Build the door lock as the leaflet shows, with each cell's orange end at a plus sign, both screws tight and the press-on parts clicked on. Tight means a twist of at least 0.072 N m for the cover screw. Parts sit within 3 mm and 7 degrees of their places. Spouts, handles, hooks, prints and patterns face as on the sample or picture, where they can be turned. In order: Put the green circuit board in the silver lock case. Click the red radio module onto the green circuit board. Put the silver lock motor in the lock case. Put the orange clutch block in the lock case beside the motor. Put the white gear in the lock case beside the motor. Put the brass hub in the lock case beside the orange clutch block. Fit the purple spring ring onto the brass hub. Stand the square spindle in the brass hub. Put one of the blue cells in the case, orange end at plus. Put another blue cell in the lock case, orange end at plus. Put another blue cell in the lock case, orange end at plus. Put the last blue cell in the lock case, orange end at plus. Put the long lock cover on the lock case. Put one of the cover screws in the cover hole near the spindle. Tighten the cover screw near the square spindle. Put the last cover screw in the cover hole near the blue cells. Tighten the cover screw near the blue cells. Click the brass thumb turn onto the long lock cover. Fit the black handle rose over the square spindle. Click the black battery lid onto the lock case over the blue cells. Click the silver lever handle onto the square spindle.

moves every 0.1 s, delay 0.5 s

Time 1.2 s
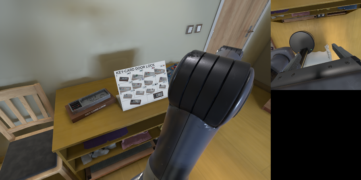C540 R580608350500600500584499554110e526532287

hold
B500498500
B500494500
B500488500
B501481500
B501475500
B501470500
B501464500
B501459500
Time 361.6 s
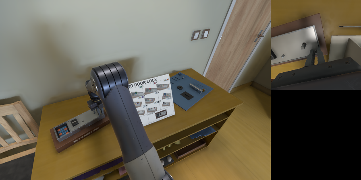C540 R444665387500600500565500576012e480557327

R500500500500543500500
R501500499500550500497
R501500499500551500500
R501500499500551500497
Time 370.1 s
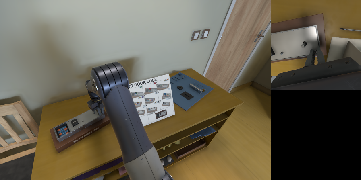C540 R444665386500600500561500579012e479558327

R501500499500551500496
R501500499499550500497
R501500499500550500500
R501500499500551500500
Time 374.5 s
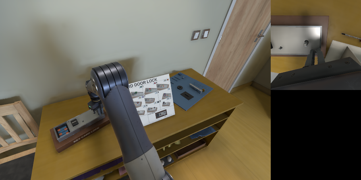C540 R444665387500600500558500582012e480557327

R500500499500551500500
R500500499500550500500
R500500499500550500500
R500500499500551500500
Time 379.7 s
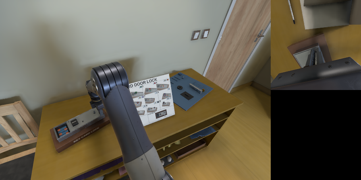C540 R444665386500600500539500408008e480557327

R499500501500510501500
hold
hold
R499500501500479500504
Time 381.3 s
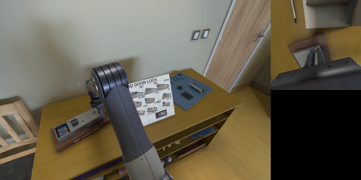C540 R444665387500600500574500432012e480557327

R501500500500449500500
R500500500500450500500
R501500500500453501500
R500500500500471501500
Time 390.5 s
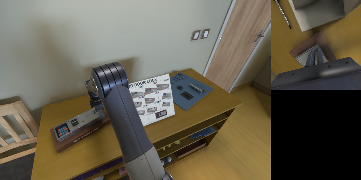C540 R444665386500600500529500404008e480557327

hold
R501500500500523500500
R501500501500545500500
R501500500500552500500
R500500500501550500500
R500500500500531500500
R501500500500511500500
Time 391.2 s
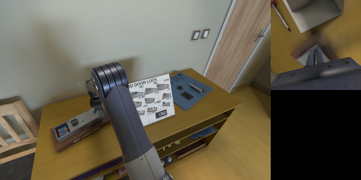C540 R444665386500600500527500404008e480557327

R501500500
hold
R501500500500500500497
hold
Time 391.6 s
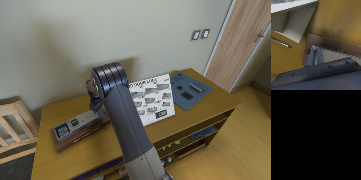C540 R444665386500600500453500412008e480557327

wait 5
R501500500500500500504
hold
hold
hold
hold
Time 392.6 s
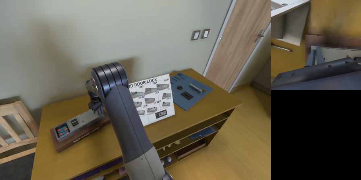C540 R444665387500600500449500414008e480557327

hold
R500495499500499500500
R498489498500498500500
R494481495501494500500
R493476489501488500500
R499469479501481500500
R508466470501475500500
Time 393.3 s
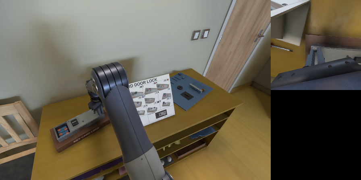C540 R444664386500600500449500414012e480557327

R515465465502471500500
R517468465501472500500
R517472469501477499500
R515477475501483499500
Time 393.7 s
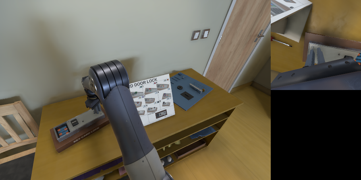C540 R442654381500600501465501406012e481551320

R509487485500491500500
R503496495
hold
hold
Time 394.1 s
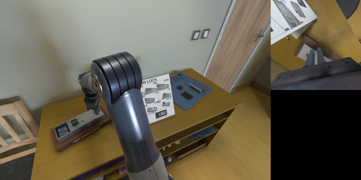C540 R448640367499600504505504400012e490540305

hold
B499497500
B499491500
B498484500
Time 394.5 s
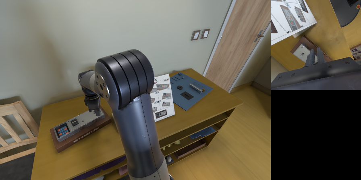C540 R450637363499600504513504401012e493537301

B497478500
B495473500
B494467500
B494461500
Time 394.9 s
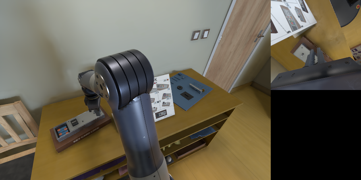C540 R450637363499600504513504401012e493537301

B493456500
B492451500
B491448500
B491443500
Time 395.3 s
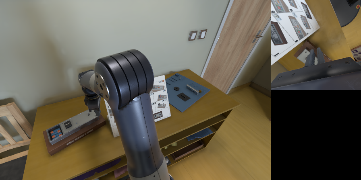C540 R450637363499600504513504401012e493537301

B490439500
B490435500
B489433500
B489431500
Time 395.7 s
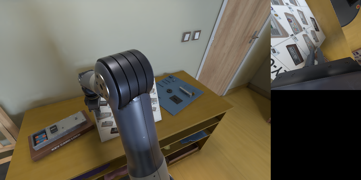C540 R450637363499600504513504401012e491537300

B488431500
B488428500
B488429500
B489430500
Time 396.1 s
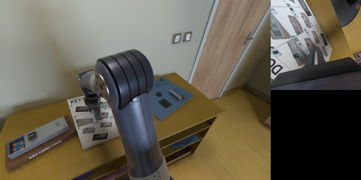C540 R450637363499600504513504401012e493537301

B489430500
B489431500
B489432500
B489435500
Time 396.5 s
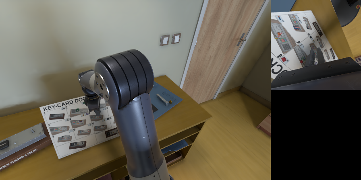C540 R449637363499600504513504401012e493537301

B490438500
B491441500
B491445500
B491449500
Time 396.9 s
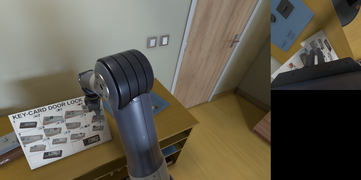C540 R450637363499600504513504401012e489537299

B492454500
B494459500
B494464500
B495470500
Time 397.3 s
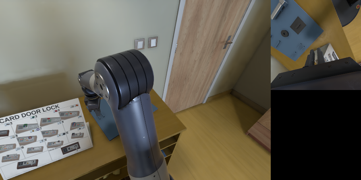C540 R450637363499600504513504401012e493537301

B496476500
B497482500
B498488500
B499494500
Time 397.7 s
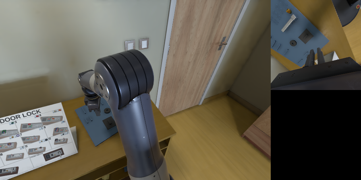C540 R450637363499600504513504401012e491537300

hold
hold
hold
hold
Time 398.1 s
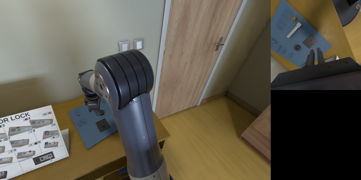C540 R449637363499600504513504401012e493537301

R502502508500497500513
R502506519500493500500
R503511532501487500500
R504514542502481499500
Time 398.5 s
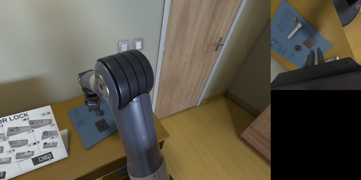C540 R450637363499600504513504401012e493537301

R505516549502476499500
R505517552502471499500
R505517552502469499500
R505517553502467498500
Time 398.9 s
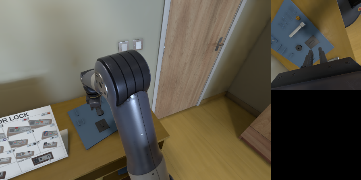C540 R450639369499600504520504402025e492539304

R505517552503467498500
R505517553503466498500
R505517552503467498500
R505517552503468498500
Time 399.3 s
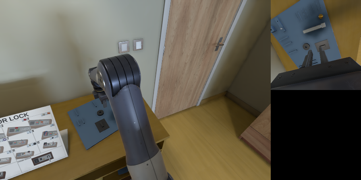C540 R452647391499600506556505417025e488547318

R504518551503470498500
R504521550502472497500
R504523542502478498500
R503524532502484499500
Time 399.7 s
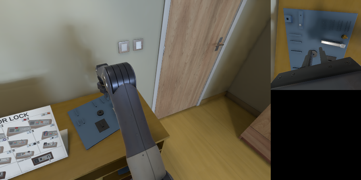C540 R455655417499600509592504460025e486566339

R502522518502490499500
R501517505
R500507500501499500500
hold
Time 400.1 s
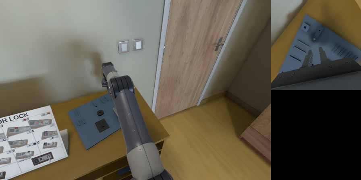C540 R457665437499599510600501500025e485590352

hold
hold
hold
hold
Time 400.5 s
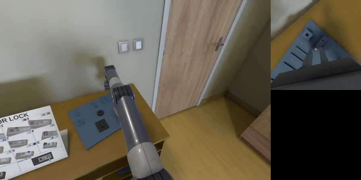C540 R458672442499599512600500509025e485600356

hold
hold
R500499498
hold
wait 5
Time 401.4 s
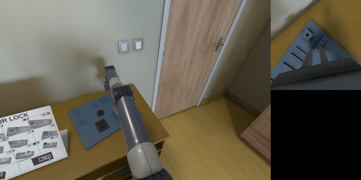C540 R458672442499599512600500510025e485600356

R501502500
R501506500
R501507499
R500507499
R500507500
R500507500
R501506499
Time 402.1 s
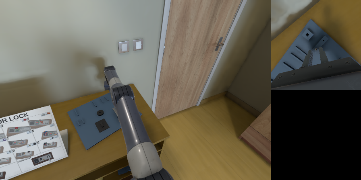C540 R458674442499599512600500510025e485601356

R501505499
R501503499
hold
hold
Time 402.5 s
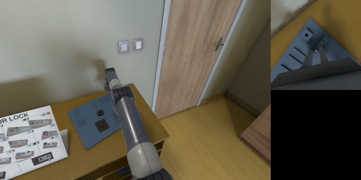C540 R457677442499599512600500510025e484603356

hold
R500499499500500500491
hold
hold
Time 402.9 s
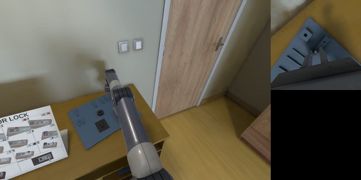C540 R458679442499599512600500510025e484603356

R501499499500500500493
hold
R501499500500500500497
hold
R500500499500500500497
R500499499500500500497
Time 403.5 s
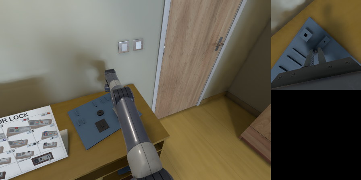C540 R458679442499599512600500509012e484603356

R500499499500500500497
R501499499500500500497
R501500499500500500497
R501499499501500500497
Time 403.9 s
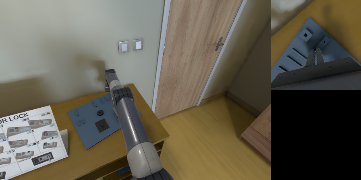C540 R458679442499599512600500510008e484604357

R500499499501500500497
hold
R500496500500500501497
R501490500500500501497
R501480498500500500497
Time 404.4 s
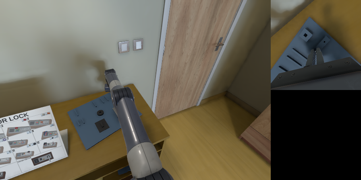C540 R458679442499599512600500510008e484604357

R500470496500499500500
R500464486500498500500
R500462472500497500497
R500463459500495500497
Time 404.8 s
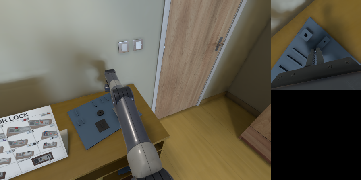C540 R458677442498599512600500510008e485602356

R500468453499494500497
R499472451499494500497
R499474451499494499497
R499474450499493499497
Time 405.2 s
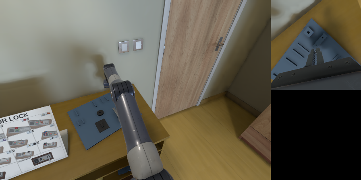C540 R457663436498599512599500512008e485585351

R500475449499493500497
R500475450500493500500
R500475451500493500500
R499474450499494500500
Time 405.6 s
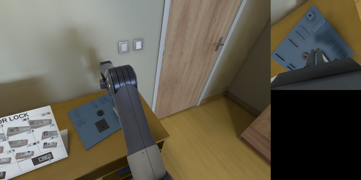C540 R456651418497599512598500520008e487566339

R499474450499495500500
R500476454499495500500
R500479460499496500500
R500486472
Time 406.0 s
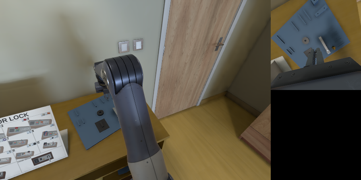C540 R455639394496599512595500532008e491546318

R500493487
R500499498500500500497
R500500501500500500497
hold
